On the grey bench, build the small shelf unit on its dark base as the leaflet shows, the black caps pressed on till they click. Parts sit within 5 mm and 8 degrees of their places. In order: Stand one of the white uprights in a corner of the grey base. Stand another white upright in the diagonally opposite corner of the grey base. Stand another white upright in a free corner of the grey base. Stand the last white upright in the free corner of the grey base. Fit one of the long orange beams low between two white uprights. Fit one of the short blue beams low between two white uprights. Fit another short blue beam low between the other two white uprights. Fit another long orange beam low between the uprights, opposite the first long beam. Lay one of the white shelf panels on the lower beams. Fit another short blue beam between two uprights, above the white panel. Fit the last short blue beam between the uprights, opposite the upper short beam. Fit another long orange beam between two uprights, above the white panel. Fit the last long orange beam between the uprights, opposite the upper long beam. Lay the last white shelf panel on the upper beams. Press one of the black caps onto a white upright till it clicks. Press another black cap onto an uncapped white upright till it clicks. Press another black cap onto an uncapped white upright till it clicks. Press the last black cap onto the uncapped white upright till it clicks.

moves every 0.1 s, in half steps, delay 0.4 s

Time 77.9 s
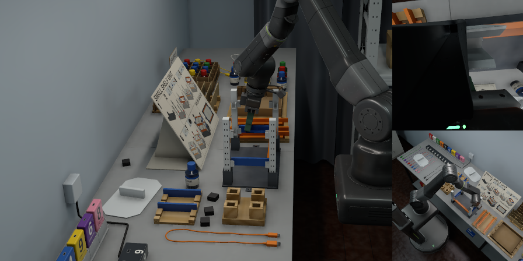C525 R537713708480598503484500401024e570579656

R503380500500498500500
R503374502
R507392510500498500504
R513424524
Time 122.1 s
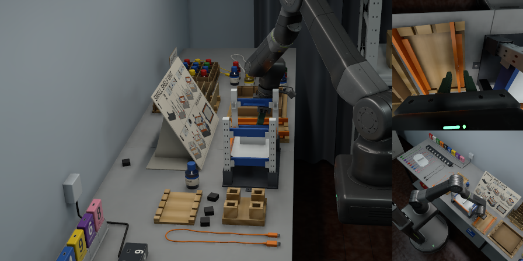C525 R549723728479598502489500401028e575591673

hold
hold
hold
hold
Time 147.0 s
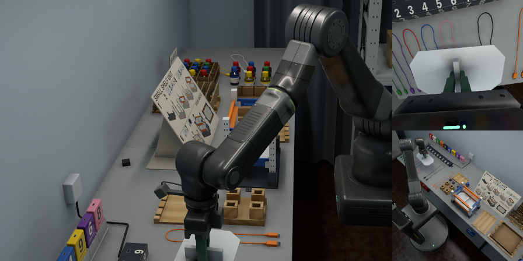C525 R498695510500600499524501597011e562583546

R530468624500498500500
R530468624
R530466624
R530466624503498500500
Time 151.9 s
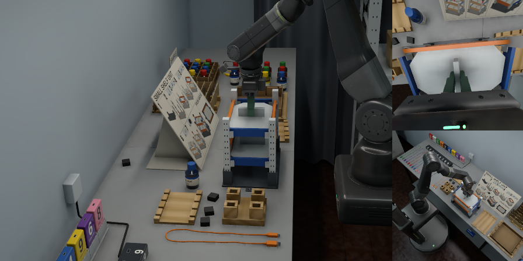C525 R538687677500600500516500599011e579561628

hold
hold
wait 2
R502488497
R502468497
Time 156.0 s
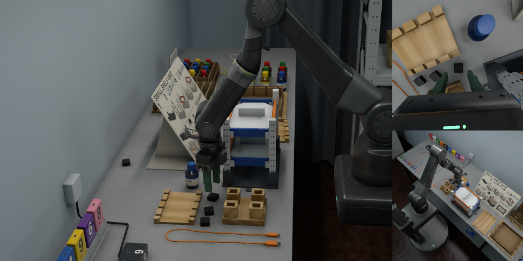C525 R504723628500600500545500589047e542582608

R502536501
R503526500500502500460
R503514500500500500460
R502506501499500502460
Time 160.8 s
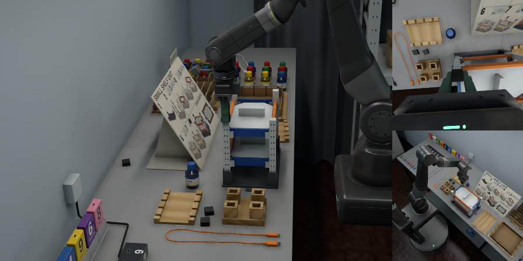C525 R517679650500600500516500599026e577559614

R503536500
hold
hold
R497502500
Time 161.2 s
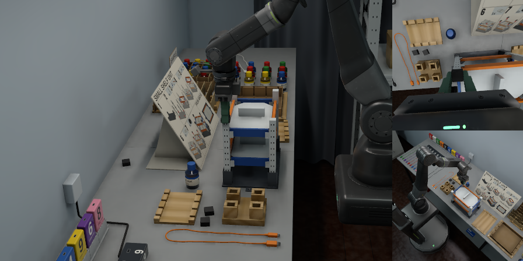C525 R517679650499600501515499599026e576560614

hold
hold
R500502500500500503500
hold
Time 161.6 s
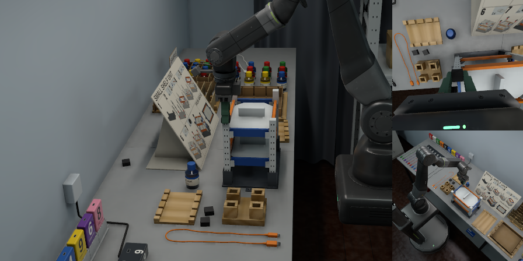C525 R517679650499600500515500599026e576560614

R500502500502500501516
hold
hold
hold
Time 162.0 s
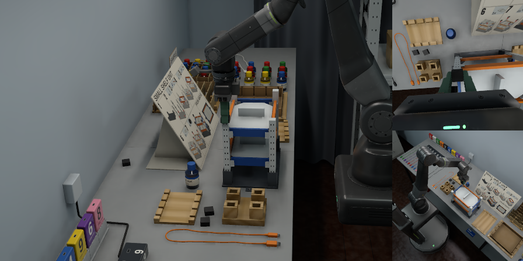C525 R516679650500600500516500599026e576560614

R503488500
R503468500
R501452496
R499444487
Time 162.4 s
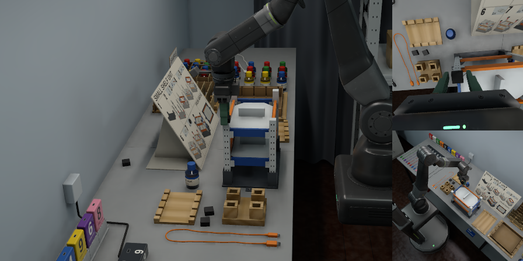C525 R516680650500600501516499599042e576560614

R492462467500498500506
R480496439
R473532417
R470556408
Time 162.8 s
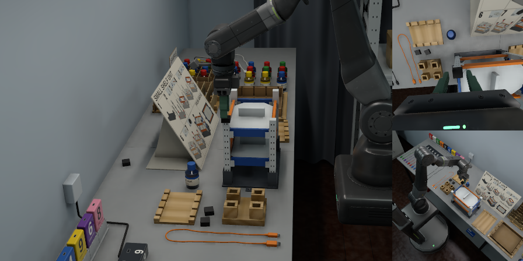C525 R516672650500600501516499599042e579558613

R468568404499498502500
R468574404
R470576408
R472580409
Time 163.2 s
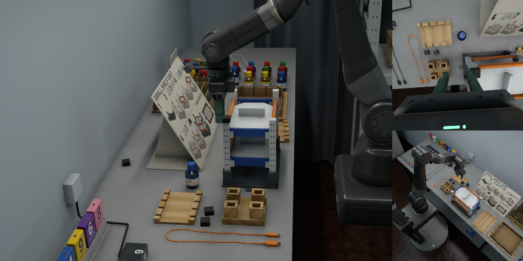C525 R511674636500600501515499599048e580558608

R471584413
R473590420499498502500
R479596433
R483604448
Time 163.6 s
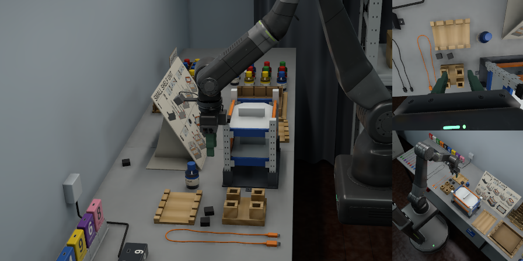C525 R504690616499600501514499599048e568563601

R489594467
R496568488
R503538500
R503514502
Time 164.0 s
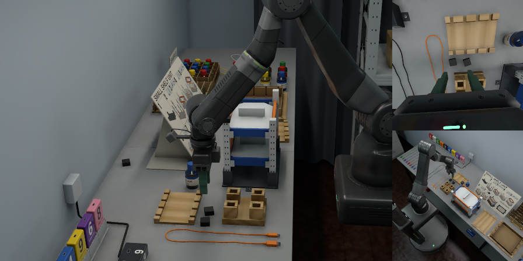C525 R498711599499600501513499599048e552574591

hold
hold
hold
hold
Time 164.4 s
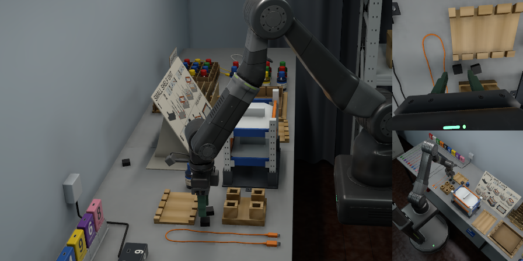C525 R497724596499600501513500599048e542584587

hold
R500500503
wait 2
R503498500
R503500500500498500500
R503506500500494500500
R503516500500490500500
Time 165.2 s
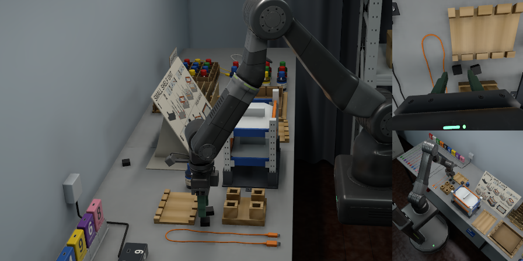C525 R497724597499600500513500599048e541584587

R503528500498486499500
R504536501500486497500
R503536502
R502528501500498500460
R502516501499500502460
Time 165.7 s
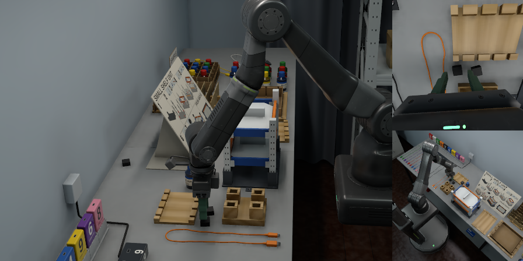C525 R497727596499600500508500600048e540585587

R502506501499500502460
hold
R503500500500500500463
hold
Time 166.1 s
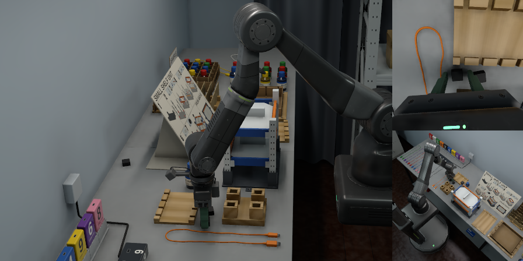C525 R498734597501600500503500600048e535591586

hold
hold
hold
hold
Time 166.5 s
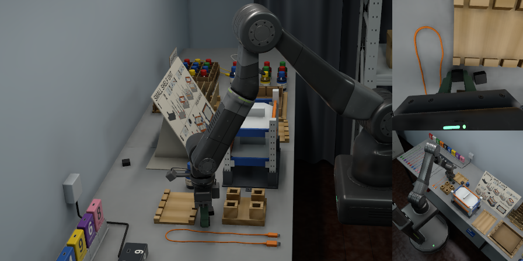C525 R498734596500600500503500600026e535591586

hold
R502478501
R502452501
R507416505
R514392512500502500500
R529384525500504500500
R544390541500506500500
R559400554501506498500
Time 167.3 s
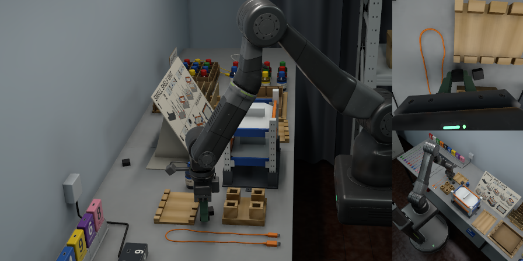C525 R498727597500600500503500600026e538588587

R571412563501506498500
R578424570
R582432575500504500500
R584436575501506498500
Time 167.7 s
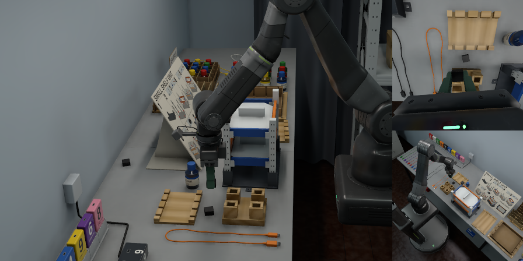C525 R505703603499600500506500600026e555571592

R586438576501506498500
R585438577501504498500
R585438577501504498500
R582440575501506498500
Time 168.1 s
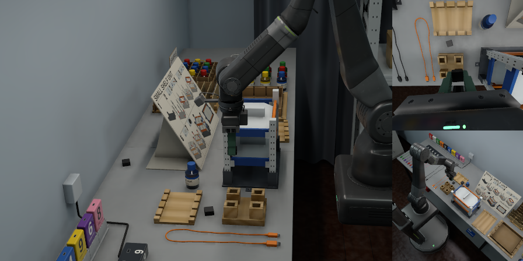C525 R521687618499600500509501600026e577559600

R576446569
R556466552501504498500
R536488533
R516514516
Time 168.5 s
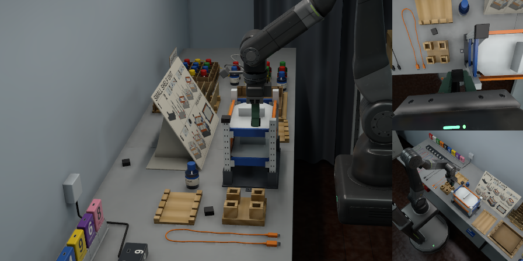C525 R540673635500600500513500599026e598552605

R504528505
R499522502
hold
hold
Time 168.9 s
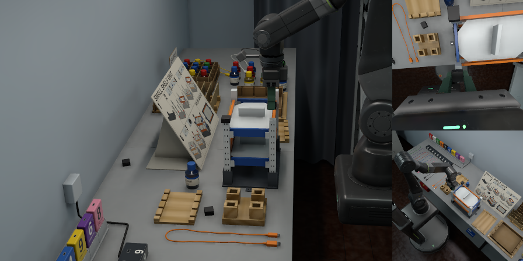C525 R551668645500600500516500599026e610551604

R501500498
hold
hold
hold
hold
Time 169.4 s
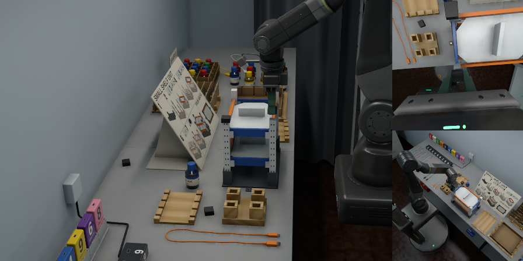C525 R551671645501600500515500599026e607551605

hold
R501512498500502503500
R503526500
R503528500
R501522498
R501516498
R500512500
R500508500
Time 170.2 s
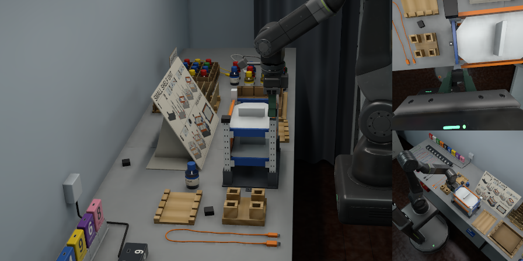C525 R551674645499600500516500599026e605551606

hold
hold
hold
hold
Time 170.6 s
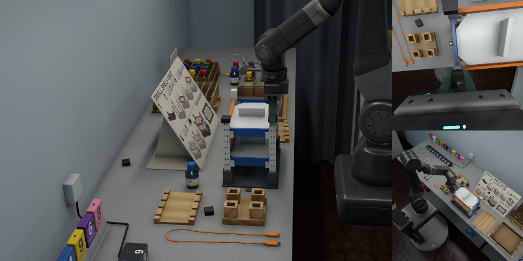C525 R551678645499600500516500599026e602552607

hold
hold
R500500497
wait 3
R500510500
R500520500
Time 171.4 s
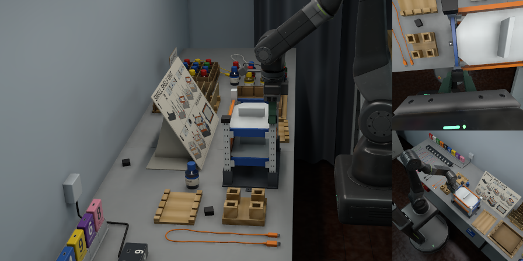C525 R551679645499600500516500599026e601552607

R501528498
R501536498
R501538498
R497500500
hold
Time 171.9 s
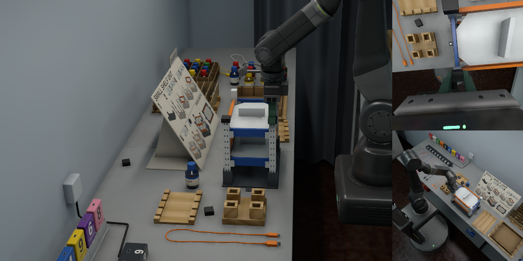C525 R551679645499600500516500599026e600552608

hold
hold
R500500500
R500500500500500500516
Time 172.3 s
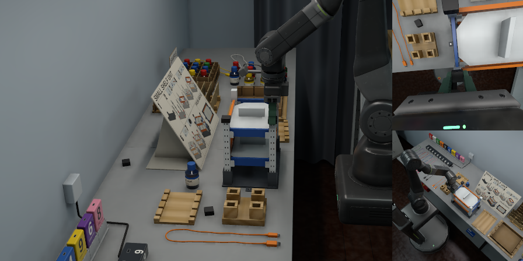C525 R551679645499600501516500599026e601552607

hold
hold
hold
R501496498
R501482498
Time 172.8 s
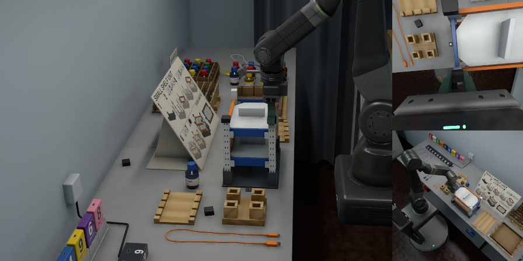C525 R550679645499600500517500599026e600552608

R500466500500500500506
R493462495500498500500
R480470486500496500500
R454492465500494500500
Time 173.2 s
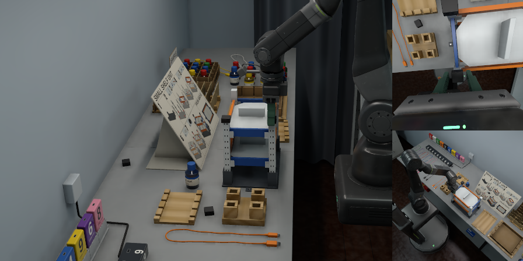C525 R550679645499600500516500599042e601552608

R427514448500492500500
R414540439500492500500
R414562439500492500500
R418576442500490500500
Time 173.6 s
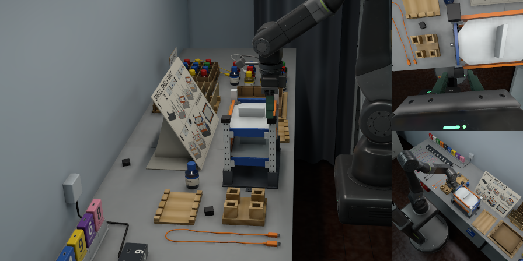C525 R549672644499600500515500599048e605551605

R422584444499490502500
R428590446499490502500
R431592449499492502500
R431594451499492502500
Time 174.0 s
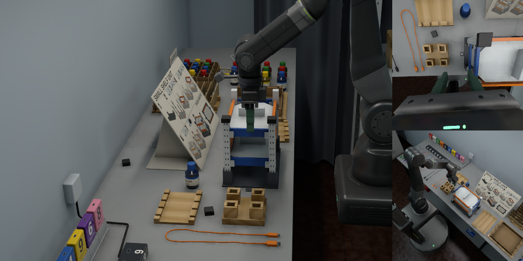C525 R532680632500600501509499600048e590554605

R433594453499490502500
R440586457499492502500
R452576464500494500500
R473560479500496500500
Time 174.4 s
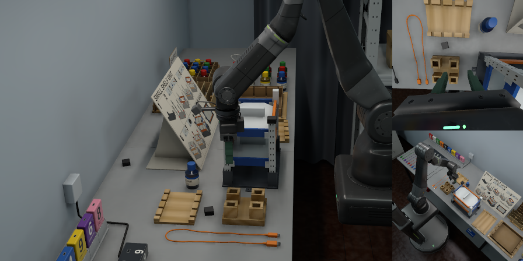C525 R517696621500600501503499600048e565564602

R490544493499496502500
R500522500
hold
hold
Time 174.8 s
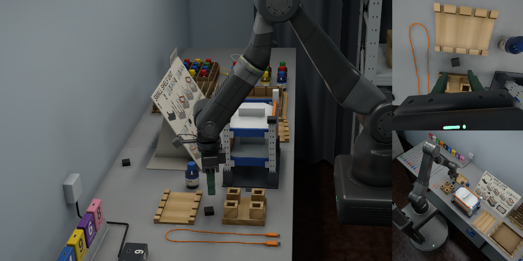C525 R502717611501600500496500600048e546578597

hold
hold
R503498502
hold
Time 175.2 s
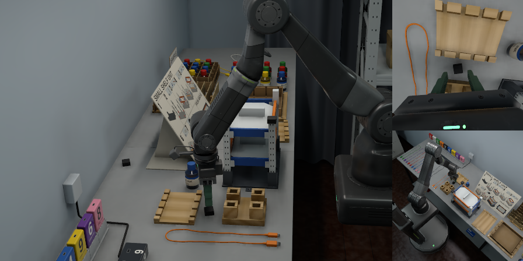C525 R500724610500600500495500600048e541583596

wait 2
R502508501500498500500
R503520502500496500500
R503534502502494501500
R503542502502494501500
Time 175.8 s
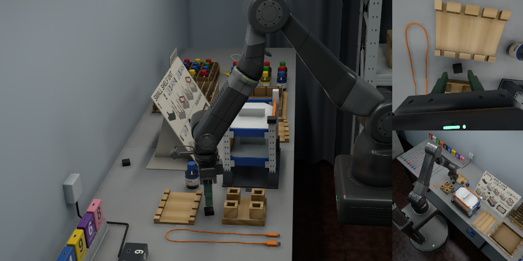C525 R501723610500600500495500600048e542583596

R503538500
R502528501500500500460
R502514501499500502460
R502506501499500502460
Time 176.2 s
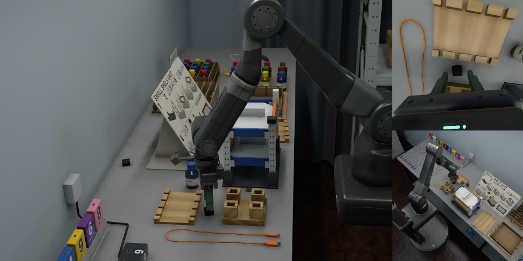C525 R501729610500600501491499600048e539586596

hold
hold
hold
R500498500500500500471
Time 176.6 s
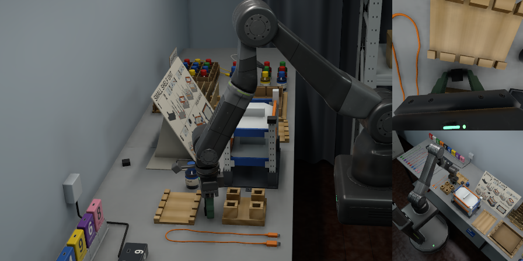C525 R501734610499600500490500600048e535590596

hold
hold
hold
R503478500
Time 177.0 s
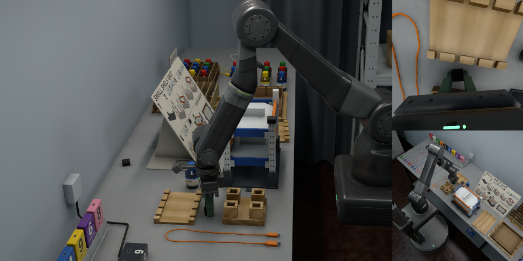C525 R501735610500600500491500600026e535591596

R503452500500498500500
R504422505500490500500
R502402514500480500500
R501394533500472500500
R502400556501468498500
